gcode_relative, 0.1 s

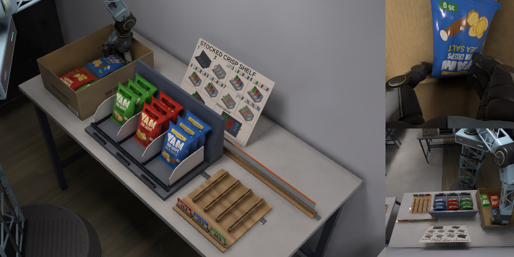R 497 657 12, -18 21 -96, -55 78 28, 96, tips 0 -60 176, 30 59 179, 0 59 178, -30 58 178. Base. Camera 553 -1256 1472, 11 69 -72, 99 -16 0

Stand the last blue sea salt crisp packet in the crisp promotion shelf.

G91 G1 X-0.8 Y1.3 Z1.0 A0.3 B0.2 C0.0 S102.0
M100 (thumb) 0.0 -1.0 0.0
M100 (index) 0.0 1.6 -0.5
M100 (middle) 0.0 1.9 0.2
M100 (ring) 0.0 1.5 0.0
